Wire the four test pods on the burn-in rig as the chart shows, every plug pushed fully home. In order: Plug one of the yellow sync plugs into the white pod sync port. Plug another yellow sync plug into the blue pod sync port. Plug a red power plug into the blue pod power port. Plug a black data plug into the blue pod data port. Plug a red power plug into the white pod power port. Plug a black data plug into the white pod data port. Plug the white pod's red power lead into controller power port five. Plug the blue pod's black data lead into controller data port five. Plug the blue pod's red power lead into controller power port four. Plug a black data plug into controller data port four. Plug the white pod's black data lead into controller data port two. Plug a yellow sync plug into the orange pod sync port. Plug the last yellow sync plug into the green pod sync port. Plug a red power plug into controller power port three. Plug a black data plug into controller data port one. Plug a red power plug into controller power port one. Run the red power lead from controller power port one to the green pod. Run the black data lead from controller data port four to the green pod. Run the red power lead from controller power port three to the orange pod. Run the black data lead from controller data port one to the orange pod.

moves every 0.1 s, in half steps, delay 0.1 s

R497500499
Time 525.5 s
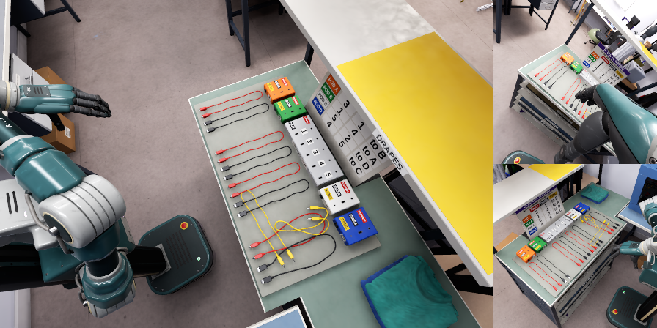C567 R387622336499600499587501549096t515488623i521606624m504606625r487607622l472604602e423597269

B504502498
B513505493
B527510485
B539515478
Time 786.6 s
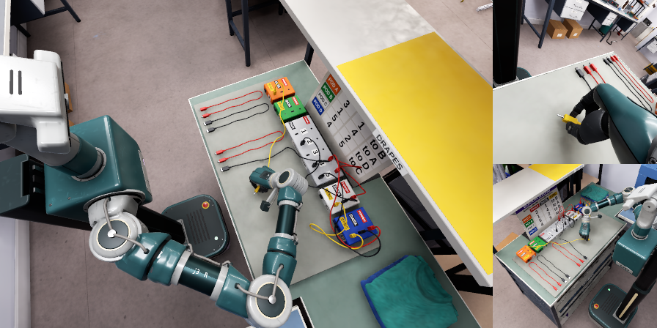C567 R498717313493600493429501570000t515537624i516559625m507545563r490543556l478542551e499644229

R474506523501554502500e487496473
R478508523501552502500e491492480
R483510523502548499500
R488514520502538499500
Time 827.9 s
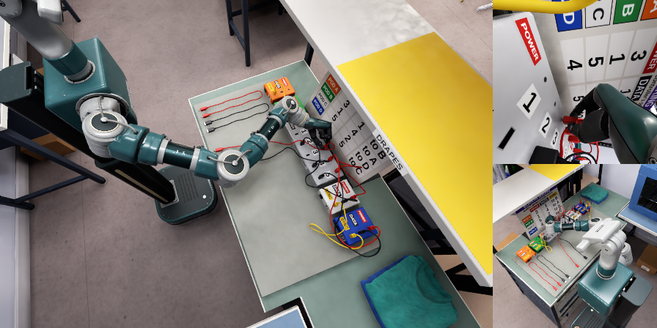C567 R564710353532565431593491535000t512539624i515559626m507545563r490543556l478542551e477660311

R493520495t508532484
R493520495
R492520493
hold
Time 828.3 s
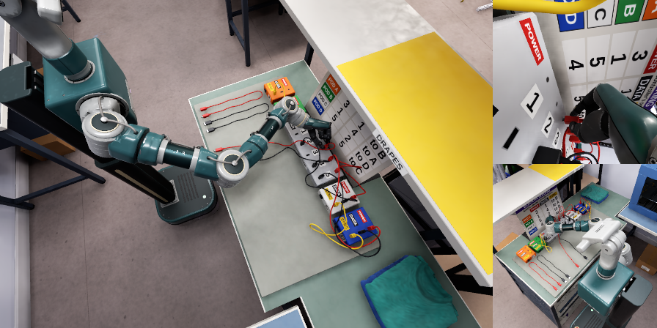C567 R564710353532565431593491535000t510541623i515561627m507545563r490543556l478542551e477660311

R492520493
hold
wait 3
R490520494
R489520492
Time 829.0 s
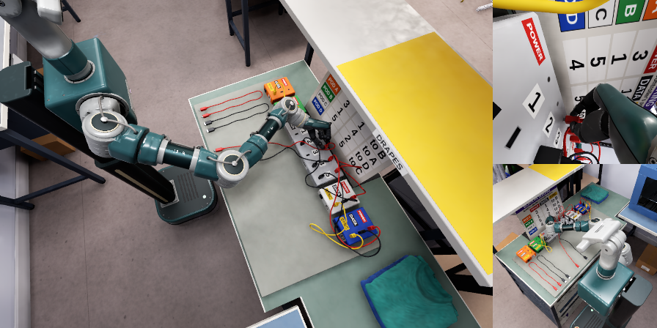C567 R563711353532565431593491535000t509541623i515561627m507545563r490543556l478542551e477660311

R489520492
hold
hold
R489520492
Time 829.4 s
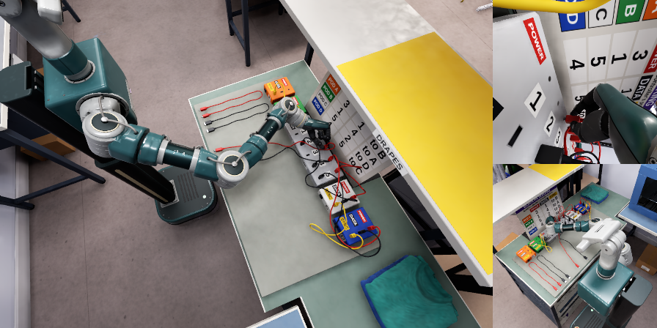C567 R563711353533565431593491535000t509542622i515562627m507545563r490543556l478542551e477661311

R487522493
R487524493
R486524492
hold
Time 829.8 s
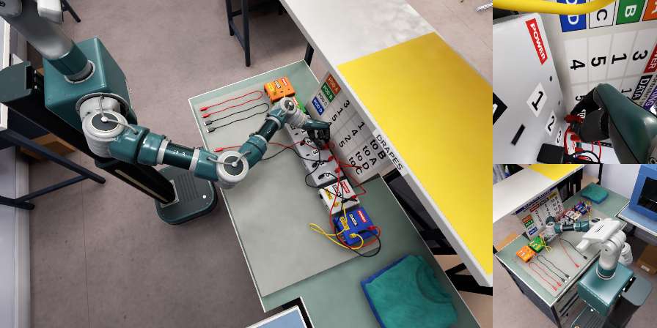C567 R563711353533565431593490535000t508543622i515563627m507545563r490543556l478542551e477661311

hold
R491522491
hold
Rt510528485i508458479
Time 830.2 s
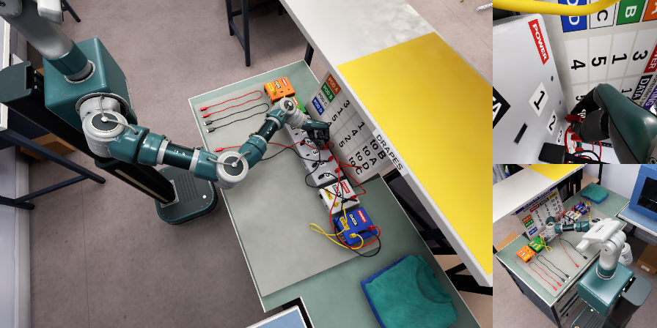C567 R562711353533565432593490536000t508544622i515564627m507545563r490543556l478542551e477661310

R491524491t511529485i509457478
R490524490
R488524491
R490524490
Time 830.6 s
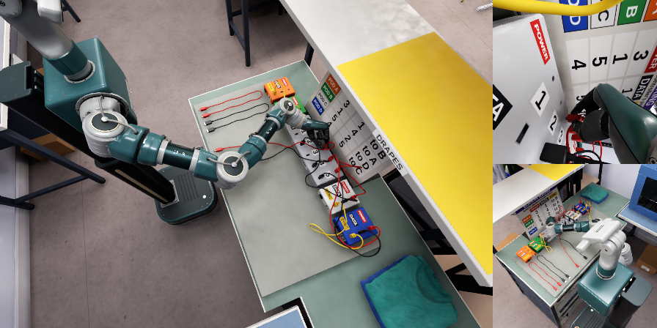C567 R562712353533565432593490536000t507546621i515565627m507545563r490543556l478542551e477661310

R490524490
hold
hold
R495506496i509456478
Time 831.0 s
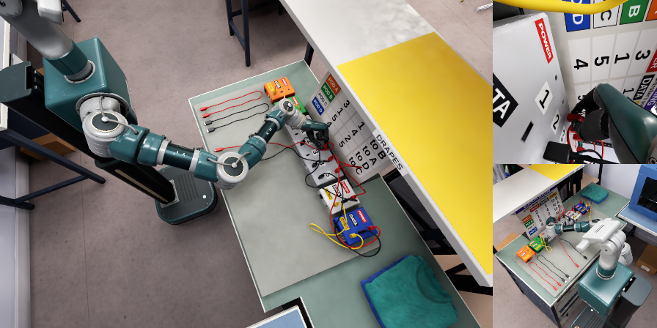C567 R562712353533565432593490536000t508546621i515566627m507545563r490543556l478542551e477661310

R498498501t510519491i507463484m500500502r500499502l500499501
R498498501t508500499i503483494m500500504r500499503l501499503
Rt506488502i500497498m500498508r500498508l501497506
R494500501t506488502i500500499m500499508r500499505l501498507
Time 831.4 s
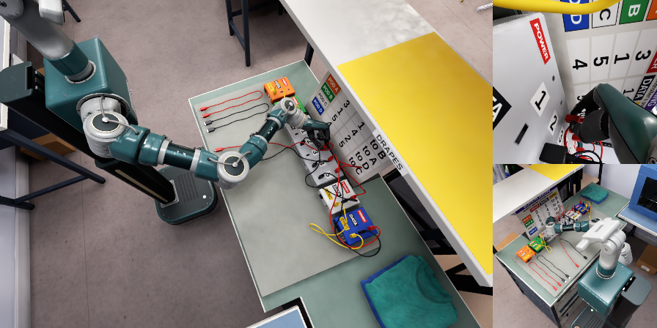C567 R562712353532565431593492535000t511540623i515563626m507544566r490542558l478541553e477661311

Rt504488502i500500499
Rr500500502
Rt501496501i500497499m499500502
Rr500500502l500500501
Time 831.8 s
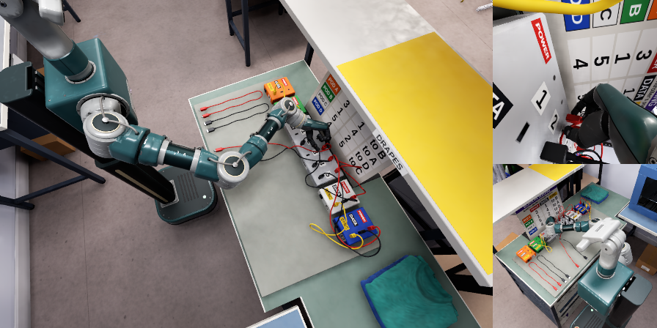C567 R562712353531565431593493535011t516529624i515566626m507544573r490541564l479539559e477661311

Rt500499500i500496499m500500501r500500502
hold
Ri500495499
Ri500496499
R494494506
R491488512t500497500i500498499
R482476521501498502500
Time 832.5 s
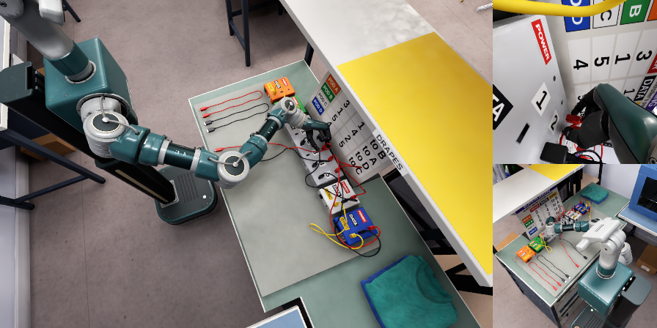C567 R562712353531565431593493535011t515528624i515565626m506543574r490541566l478539560e477661311

R471464527505492504500i501499499e505482488
R456452528513484507500t500501500i500502500
R441444525519478510500t500501500i500503501
R426440522525470516500
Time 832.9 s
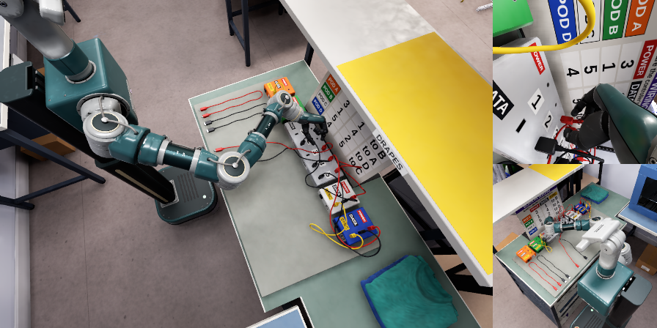C567 R557705358533569436591494540013t515526624i516565625m506543574r490541566l478539560e477658308

R418440522527464520500
R415448519529462523500
R415460519528460526500
R417476520527460529500e472476436
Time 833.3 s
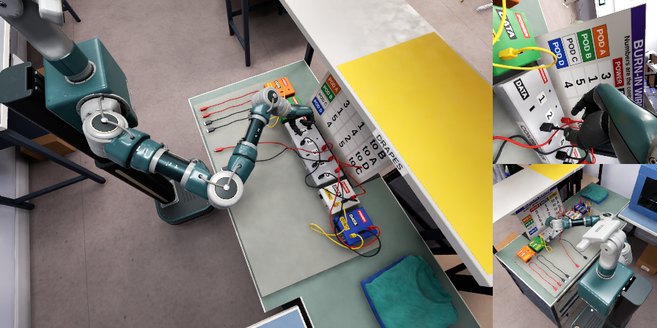C567 R541694363536583458580496559013t515527624i515567626m506543574r490541566l478539560e473653292

R418488522526462531500e474480448
R418496522524462532500e474484453
R416498521523460533500
R418500522521460534500
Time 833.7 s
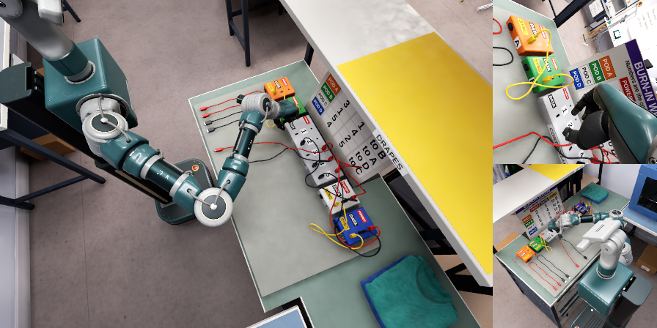C567 R524692368525595483562498579013t515527624i515567626m506543574r490541566l478539560e468649280

R419502523519462535500
R422508524516462537500
R422510524514462538500
R420514525510462540500
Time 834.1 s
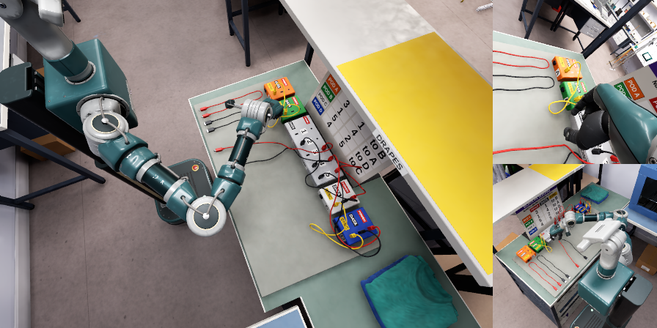C567 R507693373503600499539499592013t515527624i515567626m506543574r490541566l478539560e465649276

R421516527508462539500
R421518527506462540500
R421522527505462538500
R424528528502464538500
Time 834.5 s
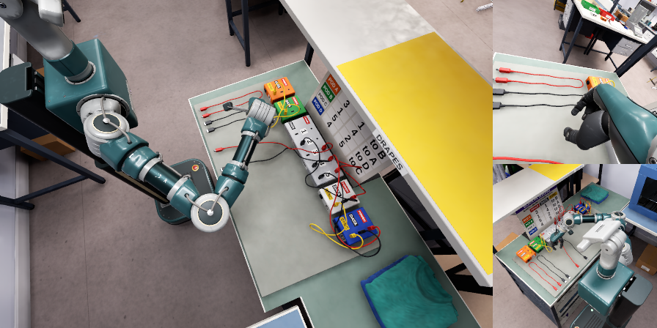C567 R490696378475597502512501599013t515527624i515567626m506543574r490541566l478539560e466653279

R426536527500464537500
R430544527496466534500
R432550526493468533500e516534558
R437548523493472529500e513532557
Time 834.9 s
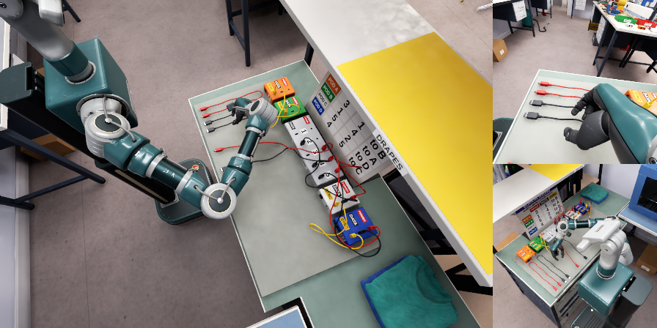C567 R474703383452587493487500599013t515527624i515567626m506543574r490541566l478539560e469661289

R444542522494474526500
R457532517494480519500
R472520511497488511500
R486510503498494505500
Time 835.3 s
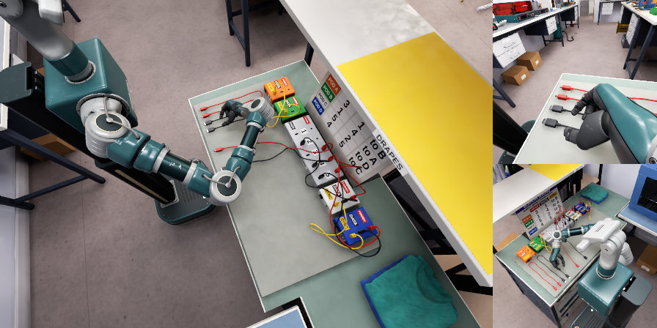C567 R462711387438576479468500595013t515527624i515567626m506543574r490541566l478539560e471667300

R494504501
hold
hold
R490504499
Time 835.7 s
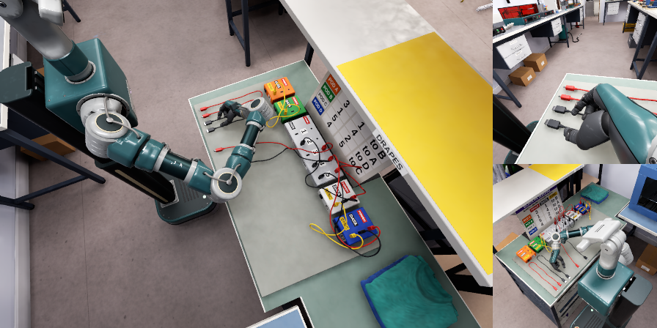C567 R460712387437574477466500594013t515527624i515567626m506543574r490541566l478539560e471668302

R482510496
R470518491
R462524489
R460528490500502500500
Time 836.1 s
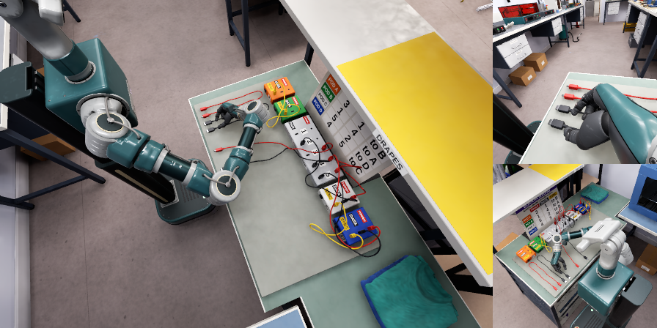C567 R456715386437574477466500594013t515527624i515567626m506543574r490541566l478539560e470669300

R466526491
R476524493
R485520497
R490514499
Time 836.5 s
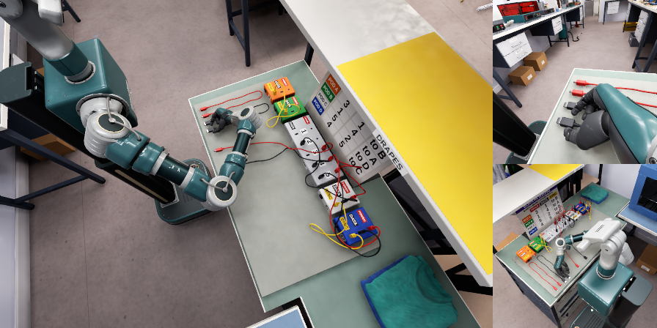C567 R451720384437574478467500594013t515527624i515567626m506543574r490541566l478539560e467672297

R494510501
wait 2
Rt499505500i500495500
hold
Rt499506500i500494500
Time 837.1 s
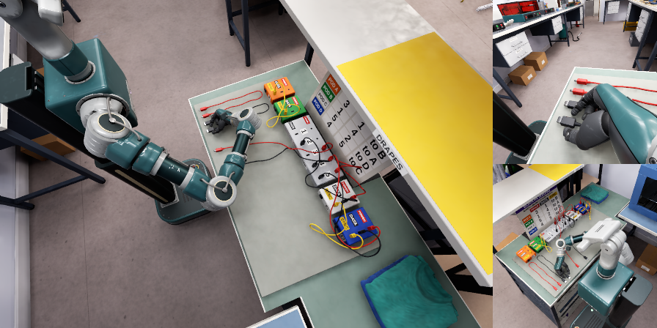C567 R450721384437574478467500594013t516527625i516566626m506543574r490541566l478539560e466673297

Rt499506499i500492499
Rt498506499i500492499
Rt499505500i501491499
Rt499499500i500493499
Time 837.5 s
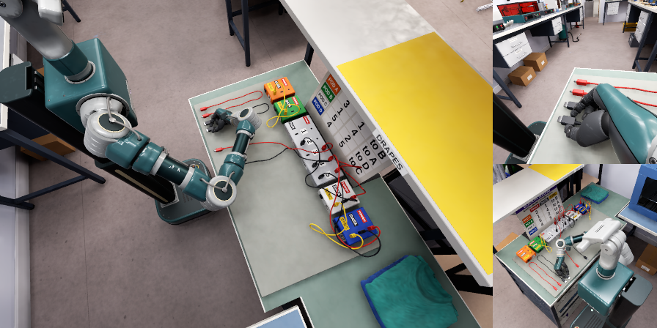C567 R450721385437574478467499594006t516532624i515563627m506543574r490541566l478539560e466673297

Rt500505498i501490497r500500499l501500499
Rt500510496i502485494m500500497r500500497l501500497
Rt501516495i503481493
Rm500500497r500500497l501500497
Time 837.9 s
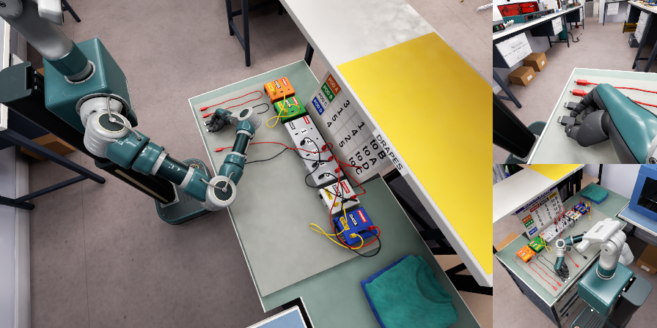C567 R450721385437574478467499594004t516533624i516560626m506544573r490541565l479539559e466673297

Rm500500497r500500497l501501497
Rm500500497
Rt501514495m500500497r500500497l500500498
Rm500500497l500500498
